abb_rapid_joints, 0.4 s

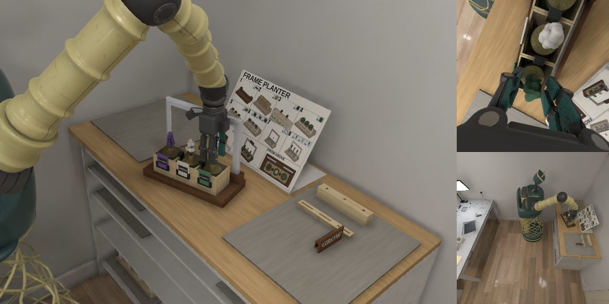R joints 147 26 15 116 -46 -44 -74, 665 -261 149, 1 -1 -100, 94 33 1, 46. Torso joints 629. Base. Camera -118 -1201 915, 57 63 -53, 76 -65 4
MoveAbsJ [147.3,25.7,14.9,115.7,-45.6,-44.2,-74.1], vmax, fine, tool0;
g_MoveTo 46.3;
Set_torso [629.2];
Set_base [0.0,0.0,0.0];

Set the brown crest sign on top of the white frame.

MoveAbsJ [150.7,26.7,14.6,114.6,-43.2,-47.9,-73.9], vmax, fine, tool0;
